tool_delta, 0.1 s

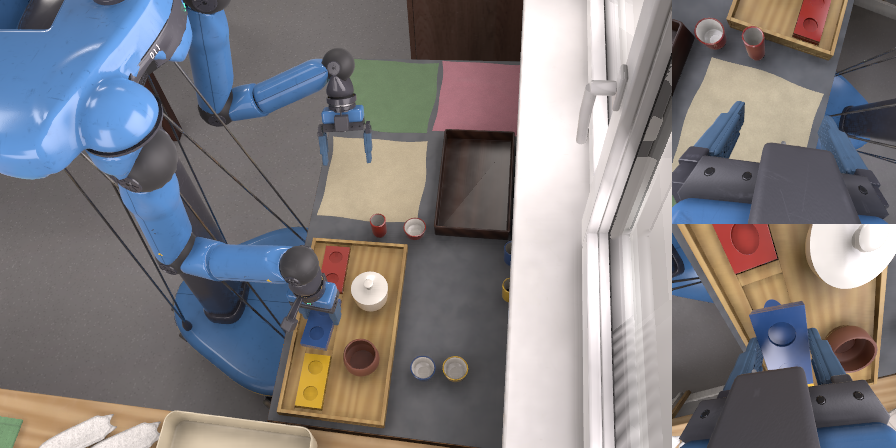R -234 1391 639, 3 100 -1, 96 -3 -28, 58. L -171 1354 1027, -2 82 -58, -100 0 4, 94. Base. Camera 1479, -12 84 52, 99 14 0

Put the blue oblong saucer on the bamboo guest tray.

R512491511502500492495 L500500500 B500500500
